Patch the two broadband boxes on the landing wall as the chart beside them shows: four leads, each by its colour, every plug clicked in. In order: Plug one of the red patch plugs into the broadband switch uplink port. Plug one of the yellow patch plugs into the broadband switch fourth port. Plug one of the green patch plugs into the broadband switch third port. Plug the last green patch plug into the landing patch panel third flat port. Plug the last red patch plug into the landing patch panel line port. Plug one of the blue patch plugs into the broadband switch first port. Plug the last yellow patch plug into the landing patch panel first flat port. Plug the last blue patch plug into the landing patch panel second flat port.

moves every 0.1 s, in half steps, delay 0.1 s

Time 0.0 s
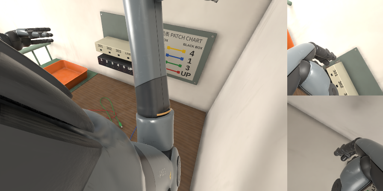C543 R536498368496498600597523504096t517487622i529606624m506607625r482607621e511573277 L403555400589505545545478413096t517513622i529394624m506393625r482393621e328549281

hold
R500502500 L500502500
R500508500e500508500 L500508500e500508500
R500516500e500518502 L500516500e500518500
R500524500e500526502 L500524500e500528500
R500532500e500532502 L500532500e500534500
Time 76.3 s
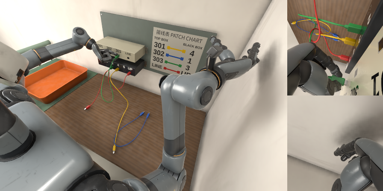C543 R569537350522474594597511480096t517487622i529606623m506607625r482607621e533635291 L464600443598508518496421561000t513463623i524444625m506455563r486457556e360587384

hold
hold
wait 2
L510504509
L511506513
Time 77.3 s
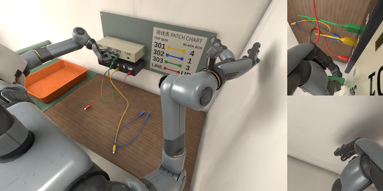C543 R568536349522474594597511480096t517487622i529606623m506607625r482607621e533635291 L464600444598508517496420560000t513462623i524444626m506455563r486457556e361588385

hold
hold
hold
hold
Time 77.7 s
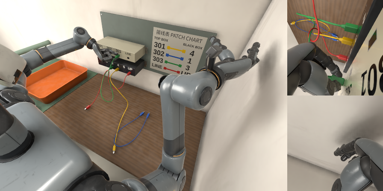C543 R568536350522474594597511480096t517487622i529606623m506607625r482607621e533635291 L464600445598508517496420560000t513463623i524444625m506455563r486457556e362588386

hold
hold
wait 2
Le513520506
Le517536507
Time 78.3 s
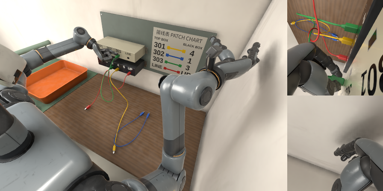C543 R568536349522474594597511480096t517487622i529606623m506607625r482607621e533635291 L464600445598508517496420560000t513463623i524444625m506455563r486457556e362590386

Le522544508
Lt511475489i498529484e522538508
L515506512t504491497i499511496
L514506510t500501500i500499500e511520502
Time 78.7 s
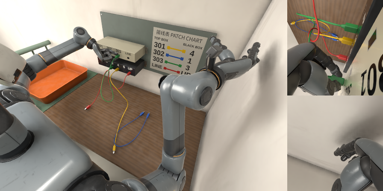C543 R568536350522474594597511480096t517487622i529606623m506607625r482607621e533635291 L464600445598508518496420560000t512463622i524443626m506455563r486457556e364596386

L510506505t501501500i500499500e504514499
L508506497t502502501i500498500
L501504491t503503501i500498500
R500500500 L497504491t503506500i500494499m500500502r500501502
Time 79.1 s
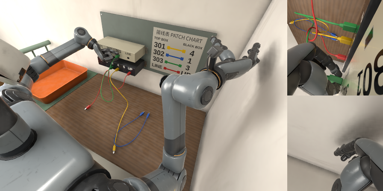C543 R569537350522474594597511480096t517487622i529606623m506607625r482607621e533635291 L465600445598508518495420560001t511466623i525441626m506455563r486457556e364598386

R501500502 L494504496t505511500i501490499m500501506r500501505
L492502496t506510500i501492500m500502507r500502506
L480500492t506509500m500501507r500502506
L470500487t505507500i500499500m500500505r500501505
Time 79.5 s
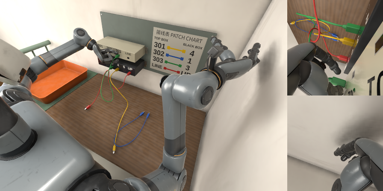C543 R569537350522474594597511480096t517487622i529606623m506607625r482607621e533635291 L464601443598508518496420560014t516475623i525432625m506457570r487459562e362597384

L458502476t501502501m500499504r500500504
L449504462t499497501
R501500496 L447506450495498504500t498495501
L446512446490498508500
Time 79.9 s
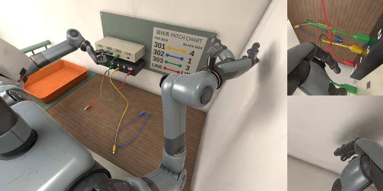C543 R569537351522474594597511480096t517487622i529606623m506607625r482607621e533635291 L452602436598509519495421561016t518477624i525432625m506456575r487460566e350594376

L452522451481496513500t499498500
R501500502 L457532460471492520500
L463540470463488527500
L468544479458482531500
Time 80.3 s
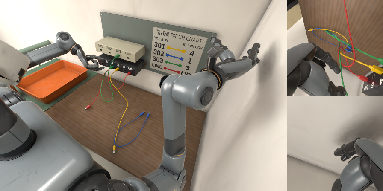C543 R569537350522474594597511480096t517487622i529606623m506607625r482607621e533635291 L442609427594527522501434576014t517475624i525432625m506456575r487460566e343589369

L473546482457478536500
L473546484460474537500
L475544483464470537500
L475544483466468537500
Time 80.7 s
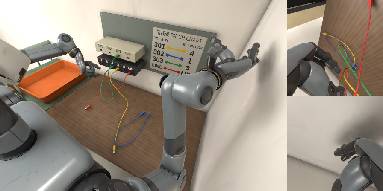C543 R569537351522474594597511480096t517487622i529606623m506607625r482607621e533635291 L436620424577558526499460592014t517475624i525432625m506456575r487460566e344579369

L476540485468464536500
L478538486469462534500
L481538487471460533500
L481538487471460533500
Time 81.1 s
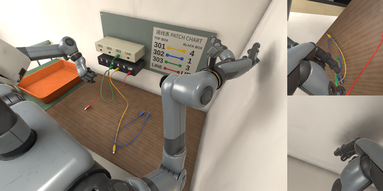C543 R569537350522474594597511480096t517487622i529606623m506607625r482607621e533635291 L430629421550582528480479596014t517475624i525432625m506456575r487460566e345574370

L481536487470458531500
L482536489472456529500
L484536491474454528500
L484534491473454526500
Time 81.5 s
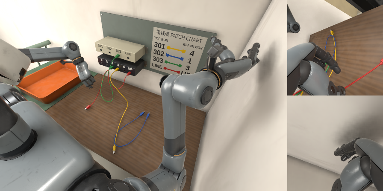C543 R569537351522474594597511480096t517487622i529606623m506607625r482607621e533635291 L425637418525594523456490589014t517475624i525432625m506456575r487460566e346576371

L484534491473454526500
L485534492472452524500
L484532495474450522500
L484532495474450522500
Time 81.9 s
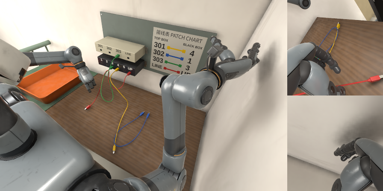C543 R569537351522474594597511480096t517487622i529606623m506607625r482607621e533635291 L421644416500600507428495570014t517475624i525432625m506456575r487460566e347579373

L484532495473452520500
L484534495474452517500
L481542494474454517500
L479548494476460517500
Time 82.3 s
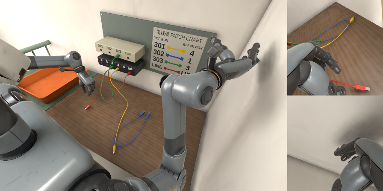C543 R569537351522474594597511480096t517487622i529606623m506607625r482607621e533635291 L417652414486598484409494540014t517475624i525432625m506456575r487460566e347582373

L490552501479470513500
L501552510482478510500
L516540518489486506500
L525528523495492504500
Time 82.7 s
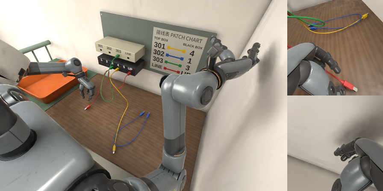C543 R569537351522474594597511480096t517487622i529606623m506607625r482607621e533635291 L416664415482592466403489521014t517475624i525432625m506456575r487460566e350591376

L525516519
L519508513
L511502507
hold
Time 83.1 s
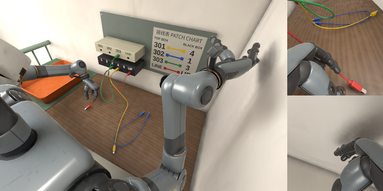C543 R569537351522474594597511480096t517487622i529606623m506607625r482607621e533635291 L420666418482592465403488520014t517475624i525432625m506456575r487460566e354596379

hold
hold
L499502496503506497500
L497506491504512494500
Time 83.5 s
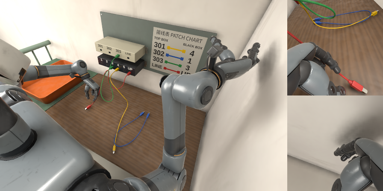C543 R569537351522474594597511480096t517487622i529606623m506607625r482607621e533635291 L420666418482593467403489522014t517475624i525432625m506456575r487460566e354596379

L494510481508520491500
L490512476513526487500
L489514474514528485500
L490516476513526487500
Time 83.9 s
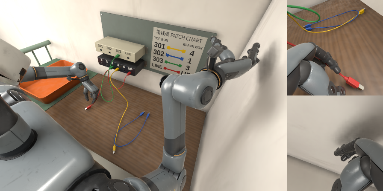C543 R569537351522474594597511480096t517487622i529606623m506607625r482607621e533635291 L418669414485596476407495537014t517475624i525432625m506456575r487460566e351595376

L491516480511524488500
L492518484509520490500
L496520489504512494500
L498520494501506497500
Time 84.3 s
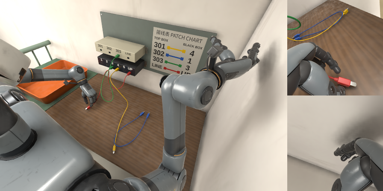C543 R569537351522474594597511480096t517487622i529606623m506607625r482607621e533635291 L417673410490598484413499550014t517475624i525432625m506456575r487460566e349595374

L499516498
L500512500
hold
L500502500
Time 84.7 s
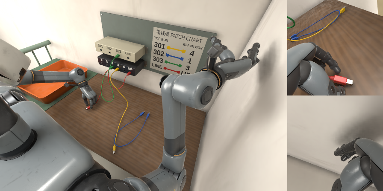C543 R569537351522474594597511480096t517487622i529606623m506607625r482607621e533635291 L417676410490598484414499551014t517475624i525432625m506456575r487460566e349597374

hold
hold
hold
L504502499497502505500
L506502498495508510500
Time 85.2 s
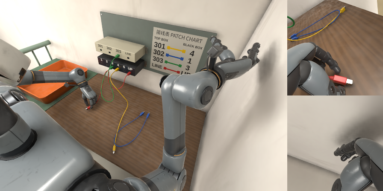C543 R569537351522474594597511480096t517487622i529606623m506607625r482607621e533635291 L417676410489598484414499551014t517475624i525432625m506456575r487460566e350597375

L508504499491512511500
L510506499490512514500
L511506501492510513500
L508504499493508511500
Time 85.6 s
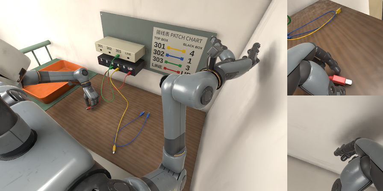C543 R569537351522474594597511480096t517487622i529606623m506607625r482607621e533635291 L419677410478595479419494559014t517475624i525432625m506456575r487460566e356601379

L504502499496506506500
hold
hold
L506502500497502509500
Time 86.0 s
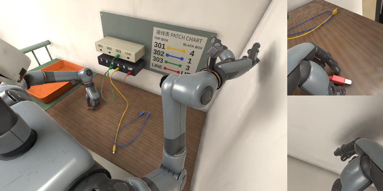C543 R569537351522474594597511480096t517487622i529606623m506607625r482607621e533635291 L419677410475594478421493561014t517475624i525432625m506456575r487460566e358602381

L511506501494502519500
L517510501491502524500
L520510502489504529500
L517508501491504528500
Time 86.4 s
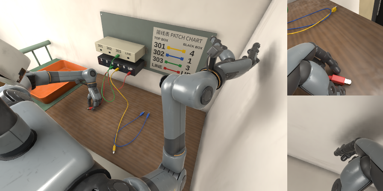C543 R569537351522474594597511480096t517487622i529606623m506607625r482607621e533635291 L421679410461588474424485563014t517475624i525432625m506456575r487460566e367606385

L513506502493502523500
L506504500496502512500
hold
hold
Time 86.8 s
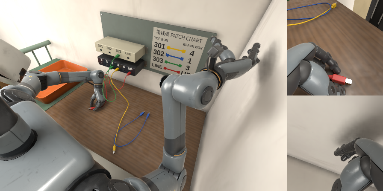C543 R569537350522474594597511480096t517487622i529606623m506607625r482607621e533635291 L423679410449581471427478565014t517475624i525433625m506456575r487460566e373608388

hold
L508502499t500497500i500501501
L513500500t500495500i500504501
L511500501t500495499i500504500
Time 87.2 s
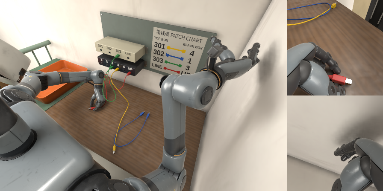C543 R569537350522474594597511480096t517487622i529606623m506607625r482607621e533635291 L424679410449581471428478565012t517474624i525435625m506456575r487460566e374608388

Lt500495500i499506500
Lt500495500i499506500
Li500506500
Lt500499500i500503499
